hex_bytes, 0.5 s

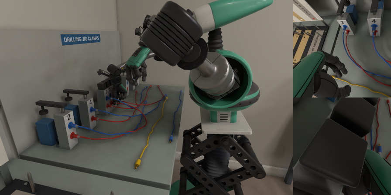R -192 402 978, -18 96 -23, 32 28 90, 8, tips 15 34 124, 24 58 125, 7 56 124, -10 40 63, -21 39 57. L -31 184 692, 20 96 19, 84 -27 47, 25, tips 15 -27 124, 24 -66 125, 6 -67 125, -10 -40 66, -22 -39 60. Base. Camera 1310, 0 35 94, 100 0 0

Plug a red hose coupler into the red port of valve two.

8E078F7E17F7848916FFF81687A7AB7F27AD7DC7FB7B87D880280C7CA80180D7D1800800800800800800BEC8008008008008008008008008008008008008008008007FA7FF7FD
